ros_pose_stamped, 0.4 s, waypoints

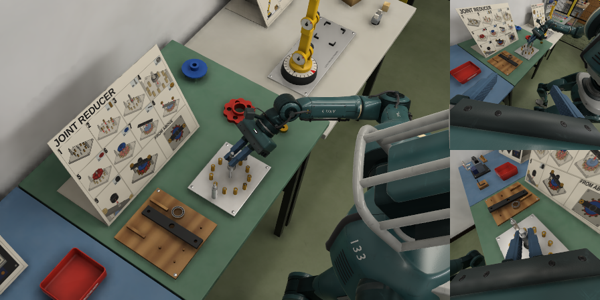R 434 -279 103, 57 57 -59, 70 -71 -1, 13. L 368 266 321, 13 -85 -51, -99 -13 -3, 110. Base. Camera 303 569 1363, 10 -57 -82, -97 -24 4
right_pose: {position: {x: 0.4338, y: -0.2789, z: 0.1035}, orientation: {x: -0.827, y: -0.338, z: -0.416, w: 0.174}}
right_gripper: {position: 0.0130}
left_pose: {position: {x: 0.3681, y: 0.2657, z: 0.3209}, orientation: {x: 0.648, y: -0.580, z: 0.381, w: 0.314}}
left_gripper: {position: 0.1100}
base: {forward: 0.0000, left: 0.0000, turn_left: 0.000}

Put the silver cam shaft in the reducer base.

right_pose: {position: {x: 0.4338, y: -0.2789, z: 0.0995}, orientation: {x: -0.827, y: -0.337, z: -0.416, w: 0.173}}
right_gripper: {position: 0.0004}
left_pose: {position: {x: 0.3679, y: 0.2657, z: 0.3210}, orientation: {x: 0.648, y: -0.580, z: 0.381, w: 0.314}}
base: {forward: -0.0001, left: 0.0001, turn_left: 0.000}
